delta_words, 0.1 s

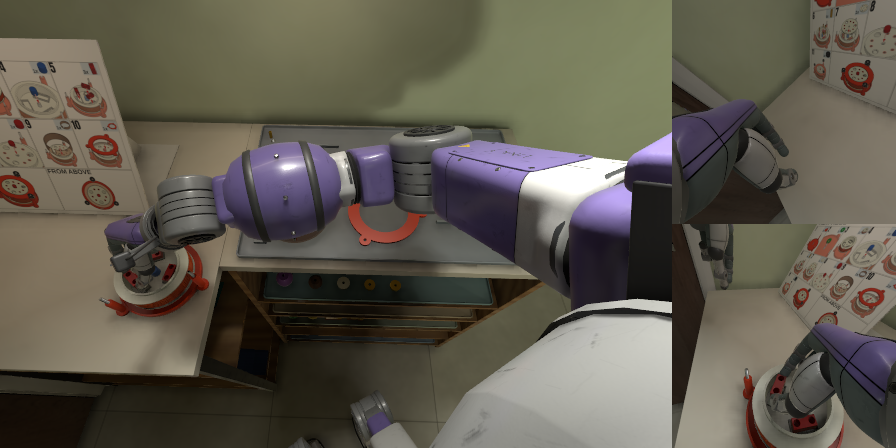R -322 472 183, -31 88 -36, -80 -3 60, 14, tips 16 27 124, 16 68 125, 7 45 63, -10 43 56. L -532 399 139, 0 100 0, 96 0 -27, 9, tips 15 -29 124, 15 -64 125, 7 -43 74, -10 -40 66. Base. Head -29 60. Camera 533, 0 86 51, 100 0 0

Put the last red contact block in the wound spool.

R left 1 down 15 tipaway 0 close 14t501508498i500493498m500500500r500500500 L right 0 tipaway 0 close 1t500500500i500500500m500500500r500500500 B500500500 E500500
